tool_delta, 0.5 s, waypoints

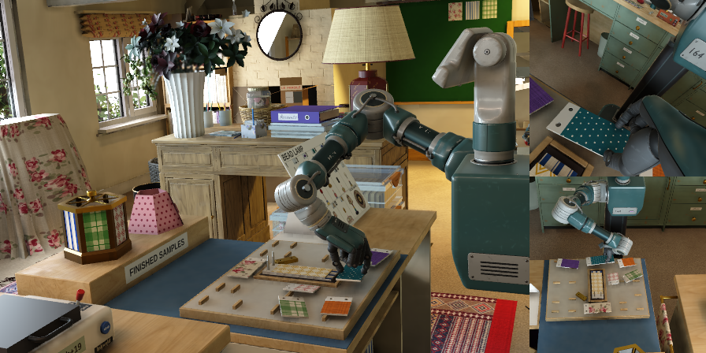R 163 521 1378, 6 97 23, 95 1 -30, 22, tips 16 24 124, 15 76 125, 6 45 63, -10 42 57, -22 41 51. Camera 597, -1 21 98, 100 6 0

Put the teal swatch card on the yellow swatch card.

R536450485521499418485t501513497i502488498m500500500r500501499l500500500
